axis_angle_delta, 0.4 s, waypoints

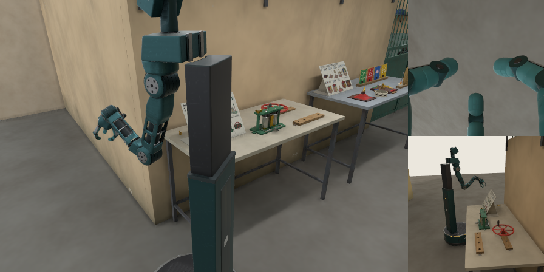R 554 -137 201, 48 -14 -87, -52 75 -41, 44, tips 0 -31 153, 26 15 152, -26 15 153. Base. Camera -485 876 797, 38 -83 -41, -91 -40 -3

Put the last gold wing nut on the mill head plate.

position: 0.0 -0.1 0.0; gripper: 4.5; thumb: 0.0 0.1 0.0; index: 0.1 0.0 0.0; middle: 0.0 0.0 0.0
base: 7.9 -1.0 -15.2
